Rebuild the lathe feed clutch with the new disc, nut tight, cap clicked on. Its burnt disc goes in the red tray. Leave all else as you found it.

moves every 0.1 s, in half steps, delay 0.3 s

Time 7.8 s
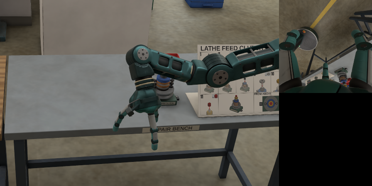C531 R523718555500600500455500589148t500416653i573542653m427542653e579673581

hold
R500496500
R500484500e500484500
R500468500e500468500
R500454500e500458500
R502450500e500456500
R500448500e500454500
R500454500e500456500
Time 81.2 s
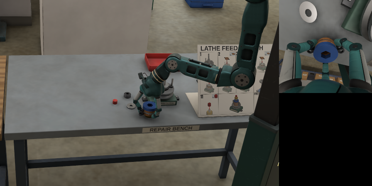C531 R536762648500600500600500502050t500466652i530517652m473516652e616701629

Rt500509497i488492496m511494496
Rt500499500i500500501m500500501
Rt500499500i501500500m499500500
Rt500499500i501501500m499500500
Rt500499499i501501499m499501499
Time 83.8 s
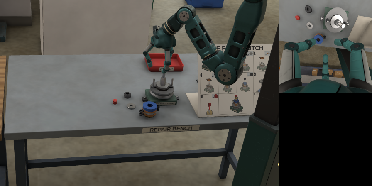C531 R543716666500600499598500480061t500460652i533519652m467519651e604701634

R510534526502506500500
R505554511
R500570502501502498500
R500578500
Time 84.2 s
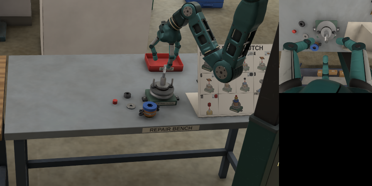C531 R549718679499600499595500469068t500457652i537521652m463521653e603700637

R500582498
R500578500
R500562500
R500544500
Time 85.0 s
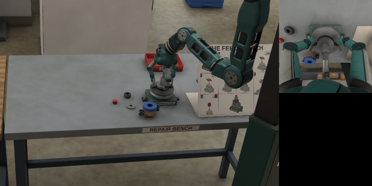C531 R549745680501600500595499468068t500457652i537521652m463521653e612701629

Rt500504500i496498500m505497500
Rt500504500
Rt500504500i496498500m505497500
Rt500504500i496498500m505497500
Rt500504500i496498500m505497500
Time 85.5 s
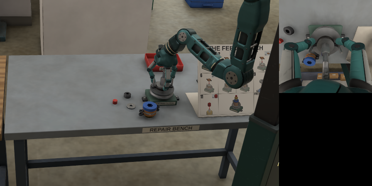C531 R549746680501600500595500468062t500460652i534520652m466519653e612701629

Rt500504500i496498500m505497500
Rt500504500i496498500m505497500
Rt500504500i496498500m500500499
R500500500t500499500i499500500m502499499
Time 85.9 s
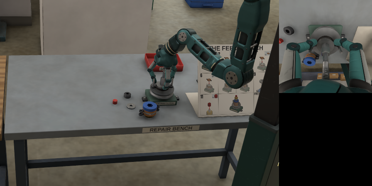C531 R549745680501600500595499468049t500466652i529517652m473516653e612701629

Rt500505499i493496498m509495497
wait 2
Rt500504499i494496498m507496498
Rt500504499i493496498m508495498
Rt500504499i492495497m509495497
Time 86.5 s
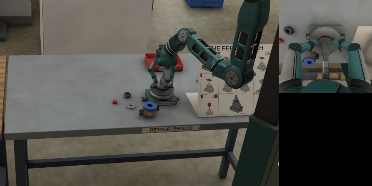C531 R549745680500600500595500468041t500470652i526515652m476514652e612701629

Rt500504499i491495497m510494496
Ri490494496m511494495
R500500500t500505498i489493496m512493495
R500496500t500506498i487493495m513492494
R500488500t500507497i486492494m514492493
R502478500t500508497i485492494m515491493
R502470500i484491493m517490492
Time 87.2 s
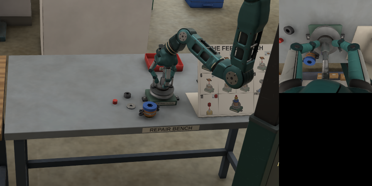C531 R549745680501600500595499468038t500473651i525514652m477513652e612701629

R502462500t500510496i483490492
R502458500i482490492m519489491
R500456500t500512495i481489491m520489490
R500450500i480489491m520488490
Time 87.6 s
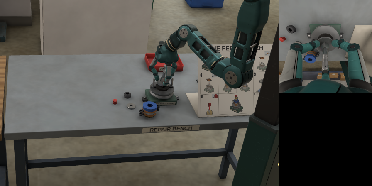C531 R550739680500600500595500468038t500473651i525514652m477513652e611701630

R500442500t500513495i479488490m521488489
R502438500t500514494i478487489m522487488
R500436500t500515493i477487488m523486487
R498440500t500516493i476486487m524486486
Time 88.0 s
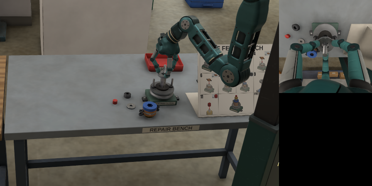C531 R550729680500600500595500468038t500473651i525514652m477513652e608701633

R496446501t500517492i475486486m525485485
R487460507i474485486m526485485
R475476518t500518492i473485485m527484484
R454492533t500519491i472484484m528484483
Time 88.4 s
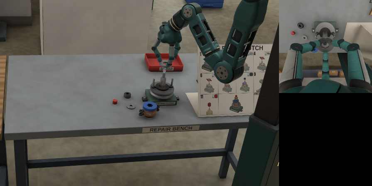C531 R549716680500600500595500468038t500473651i525514652m477513652e603700638

R435498546t500520491i471484483m529483482
R419502556t500521490i471483482m530483481
R416506561i470482481m531482480
R424520555t500522489i469482481
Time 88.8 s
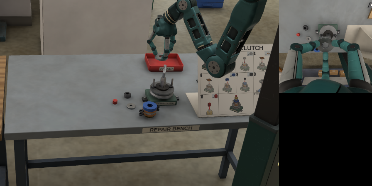C531 R541713686501600500595499468038t500473651i525514652m477513652e594698646

R438538543
R457562528
R474582519
R490600509
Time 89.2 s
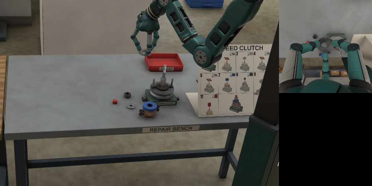C531 R525718697501600499595498468038t500473651i525514652m477513652e583693654

R499608502
R502610500
R502606500
R503598497
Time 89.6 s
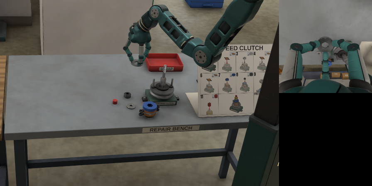C531 R521737699501600499595499468038t500473651i525514652m477513652e585695652

R504582499
R502560500
R502538500
R502518500
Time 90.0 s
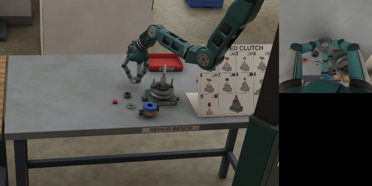C531 R521757699501600500595499468038t500473651i525514652m477513652e587695651

hold
hold
hold
Ri470482481
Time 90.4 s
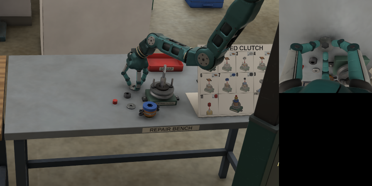C531 R521762699501600500595499468038t500473651i525514652m477513652e587695651

Rt500514493i478487488m522487487
Rt500499499i496497497m503498497
Rt500488501i509505500m489506500
Rt500486502i511506501m487508501
Rt500488502
Rt500496501m494503501
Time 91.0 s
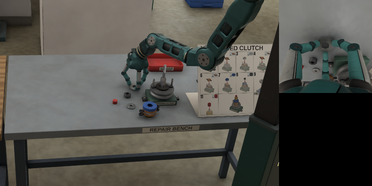C531 R521762699500600500595500468040t500470651i525514651m477514651e587695651

hold
R500498500t500498500i502501500m498501500
R500480500t500497500i502501500m497501500
R500456500i502501500
R500426500
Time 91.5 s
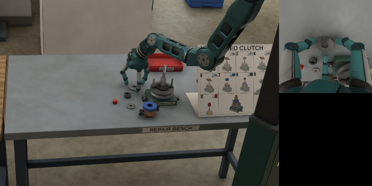C531 R521762699501600500595500468065t500459653i535520653m465520653e587695651

R500406500
R498392500
R500390500
R505392497
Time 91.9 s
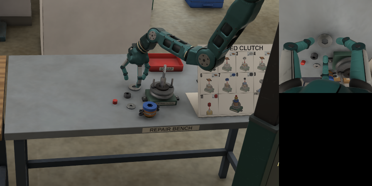C531 R521751699500600500595500468070t500457653i537521653m463522653e588696650

R512398491
R530416479
R548436466
R567464453
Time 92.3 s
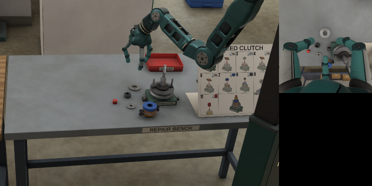C531 R522728699500600501595500468070t500456653i537521653m463522653e585694653

R581482444
R586494439
R579500442
R560510457
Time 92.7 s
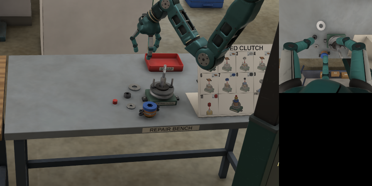C531 R533717691500600501595500468070t500456653i537521653m463522653e592697647

R539520472
R518542488
R505562497
R502578500
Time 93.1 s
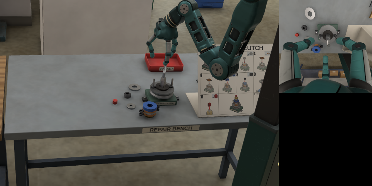C531 R548717681500600500595500468070t500456653i537521653m463522653e603700638

R502582500
R500584500
R500580500
R500564500
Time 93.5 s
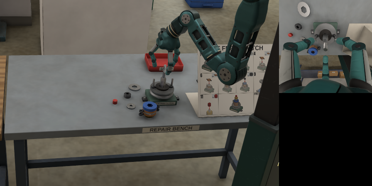C531 R549731680501600500595499468070t500456653i537521653m463522653e609701632

R500544500
R500524500
hold
hold
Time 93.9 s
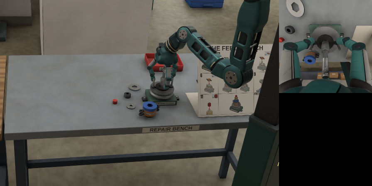C531 R549744680501600500595499468070t500456653i537521653m463522653e611701629

Rt500503500i497498500m503498500
Rt500505500i495497500m505497500
R500500500t500505500
Rt500505500i495497500m505497500
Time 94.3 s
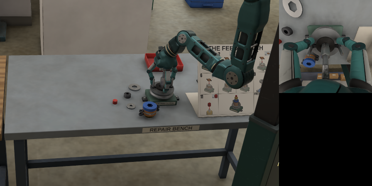C531 R549747680501600500595499468069t500457653i537521653m463521653e612701629

Rt500506500i495497500m505497500
Rt500506500i495497500m505497500
Rt500502500i495497500m505497500
Rt500505498i494496498m506497498
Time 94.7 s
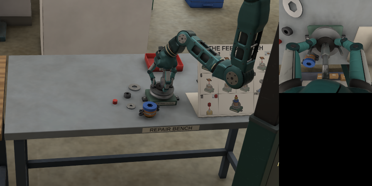C531 R549747680501600500595500468055t500464653i531518653m469518653e612701629

Rt500507498i492495497m508496497
hold
Rt500506499i493496498m506496498
Rt500504499i493496498m506496498
Rt500504499i492495498m508496498
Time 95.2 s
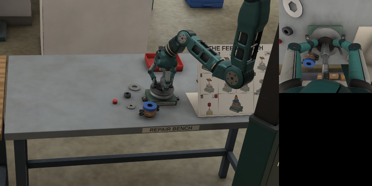C531 R549747680500600500595500468045t500469652i526515652m474515651e612701629

Rt500504499i491495497m509495497
R500500500t500505499i490494497m510494497
R500496500t500506498i489493496m511494496
R500488500t500507497i488493495m512493495
R502478500t500508497i487492495m513492495
R502468500t500509497i485492494m514492494
R502462500i484491493m515491493
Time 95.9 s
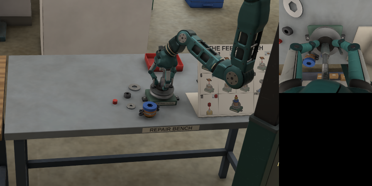C531 R549746680501600500595499468042t500472651i526515652m474515652e612701629

R501460498t500511496i483490493m516491493
R501458498i482490492m517490492
R502454500t500513495i481489491m518489492
R502448500i480489491m519489491
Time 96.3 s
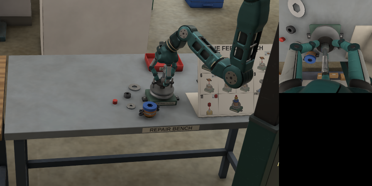C531 R550740680500600500595500468042t500472651i526515652m475515652e611701630

R500442500t500514494i479488490m520488490
R498438500t500515494i478487489m521488490
R498436500t500516493i477487488m522487489
R498440500t500517493i476486488m523486488
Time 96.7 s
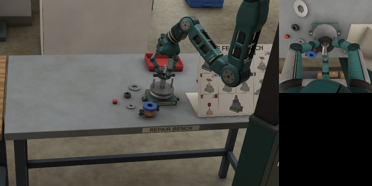C531 R550730680500600500595500468042t500472651i526515652m475515652e608701633

R499450506t500518492i475486487m524486487
R502464516t500519492i474485486m525485487
R505480538500502500500t500519491i473485485m526485485
R506494562500506500500t500520491i472484484m527484485
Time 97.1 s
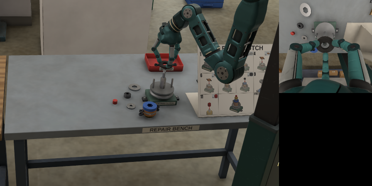C531 R550718680500600500595500468041t500472651i526515652m475515652e604700637

R508500586500508500500t500521490m528484484
R510500603500508500500t500522490i470483483m529483483
R511500610500508500500t500523489i470482482m530483482
R511500610500510500500i469482481m531482482
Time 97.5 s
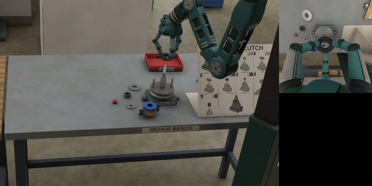C531 R551713689500600500594500465041t500472651i526515652m475515652e598699646

R511498610502510500500
R511498608502508500500
R511500608502508500500
R511500608502510500500
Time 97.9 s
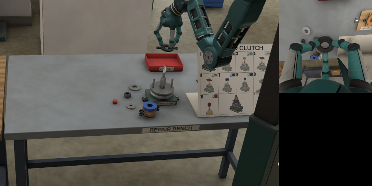C531 R553713712500600499591499459041t500472651i526515652m475515652e594694661

R510502611502510501500
R509510607502510501500
R510526594502510500500
R508546578502510500500
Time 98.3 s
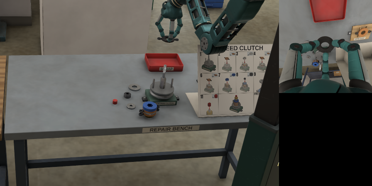C531 R555713732501600499589499454041t500472651i526515652m475515652e592688672

R505570556502510500500
R502588534502510501500
R500598516504510501500
R499598504504510499500
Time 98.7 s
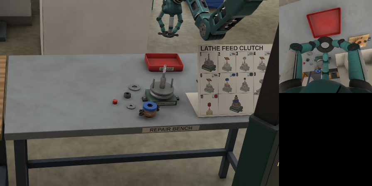C531 R557720754501600499585499447041t500472651i526515652m475515652e592679685

R500580498502506500500
R499556496502504500500
R500530498
hold
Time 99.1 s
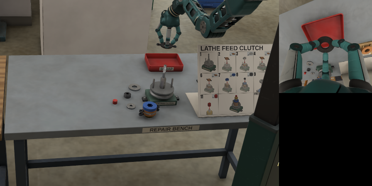C531 R557740757501600499581499442041t500472651i526515652m475515652e592679685

hold
hold
R500508502500506502500
R501518504500512502500
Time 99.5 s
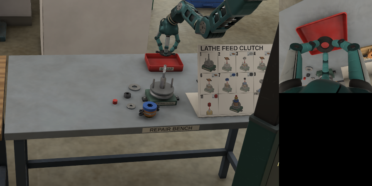C531 R557745757501600500580499441041t500472651i526515652m475515652e592679685

R501532506500518500500
R501542506500522500500
R500550502500524500500
R500550500500520500500
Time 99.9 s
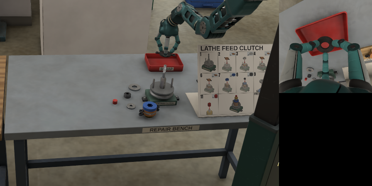C531 R557748758500600500577500436041t500472651i526515652m475515652e591679685

R498542500502514500500
R498530500
R500516500
hold
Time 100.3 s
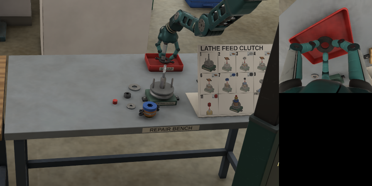C531 R557758758500600499566499425041t500472651i526515652m475515652e589676688

hold
hold
hold
Rt500516493i477487488m522487488
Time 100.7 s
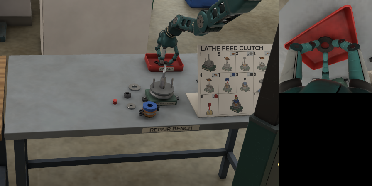C531 R557761758500600500565500424041t500472651i526515652m475515652e589675689

Rt500501499i494497497m506497497
Rt500491501i507504500m493504500
Rt500489501i509505500m491505500
Rt500490501i510506501m490506501
Rt500496501i505503501m495503501
Rt500499500i501501500
R500498500
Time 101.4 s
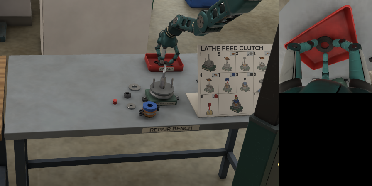C531 R557761758500600500565500424052t500465652i530517652m471517652e589675688

R500480500500494500500m501500500
R500462500500486500500
R500446500500480500500
R502442500500476500500t500497500i503502500m497502500
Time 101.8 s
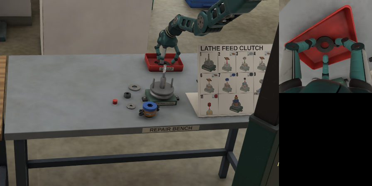C531 R557760758500600500566500425062t500461652i534520652m466520653e589676688

R504454501500476500500t500493500i506504500m494504500
R511474502500478500500
R521488503502470500500
R531494503504458501500
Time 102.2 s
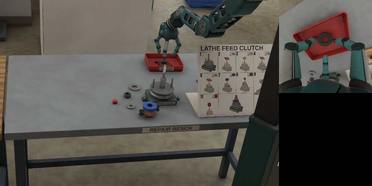C531 R558749758500600501577501437068t500458652i536521652m463521653e592679685

R542496503508446500500
R549496499510440500500
R552496494510436498500
R551498490509434496500
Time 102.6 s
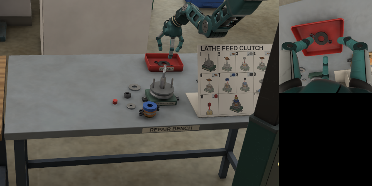C531 R564747759499600505592502461075t500454652i540523652m460523652e596679686

R549498489511434493500
R548500487510434491500
R548502485510434489500
R545504483507436488500
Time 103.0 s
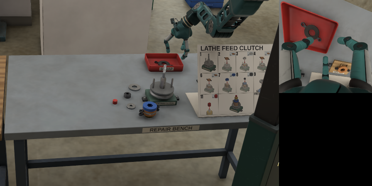C531 R573746758498599511600502502076t500454652i540523652m460523652e601679687

R543504484507436488500
R542504486509436488500
R540504488509436486500
R539504491508436484500
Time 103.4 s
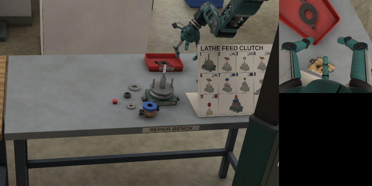C531 R583747755499598518588493547076t500454652i540523652m460523652e605679688

R536502494508436484500
R534502498508436484500
R533502502508436484500
R534500506508436482500
